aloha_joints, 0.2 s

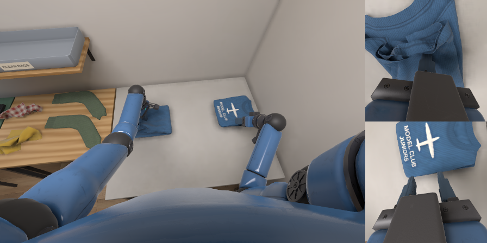R joints 34 -3 108 25 -83 -29, 477 -368 894, 52 15 -84, 1 -98 -17, 50. L joints -6 34 46 -1 -84 70, 605 161 804, -6 3 -100, 89 -45 -6, 0. Torso joints 733. Base. Camera 95 -8 1641, 48 -5 -87, -11 -99 0
[-0.112, 0.601, 0.795, -0.020, -1.458, 1.218, 0.00, 0.586, -0.046, 1.885, 0.433, -1.452, -0.509, 0.53, 0.733, 0.000, 0.000, 0.000]

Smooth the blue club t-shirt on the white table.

[-0.108, 0.585, 0.820, -0.020, -1.467, 1.213, 0.24, 0.586, -0.046, 1.885, 0.432, -1.452, -0.508, 0.53, 0.732, 0.000, 0.000, 0.000]
